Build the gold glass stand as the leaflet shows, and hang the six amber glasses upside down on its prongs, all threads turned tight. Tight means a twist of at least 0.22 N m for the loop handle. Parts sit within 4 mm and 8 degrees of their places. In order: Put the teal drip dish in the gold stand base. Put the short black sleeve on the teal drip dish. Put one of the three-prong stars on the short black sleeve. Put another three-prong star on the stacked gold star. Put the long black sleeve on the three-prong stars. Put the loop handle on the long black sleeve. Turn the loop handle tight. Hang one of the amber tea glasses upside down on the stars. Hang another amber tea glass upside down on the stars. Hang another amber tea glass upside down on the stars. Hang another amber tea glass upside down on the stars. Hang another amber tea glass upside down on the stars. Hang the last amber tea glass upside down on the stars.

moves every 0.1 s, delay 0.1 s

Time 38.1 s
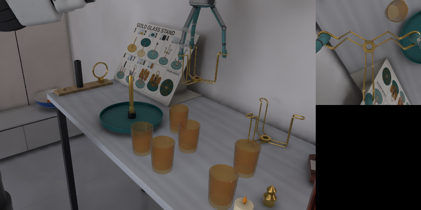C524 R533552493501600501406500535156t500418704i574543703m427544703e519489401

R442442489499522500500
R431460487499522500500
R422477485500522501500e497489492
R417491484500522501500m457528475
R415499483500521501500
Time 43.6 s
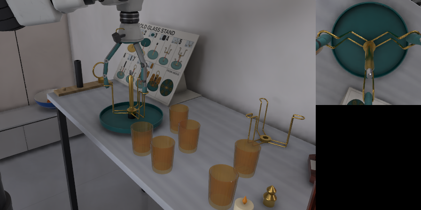C524 R478582483500600498441501581142t500423700i567539699m433539699e519492404

Rt500541498i449471495m551470495
Rt500495498i508505498m493504498
Rt500477499
Ri532518500m468518500
hold
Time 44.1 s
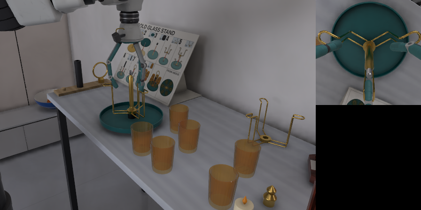C524 R478581483500600498441501581113t500434700i553531700m447531701e519492404

hold
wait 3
R498497499
R498490499
R500480499e499493494
R510466497500505499500
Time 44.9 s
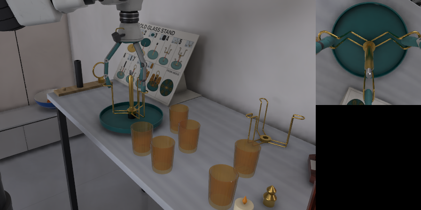C524 R478581482500600498441501581131t500428699i562536699m438536699e519492404

R522456493500511499500
R538449488500519499500
R550449484501526500500
R560452482501530500500
R565457480500532500500
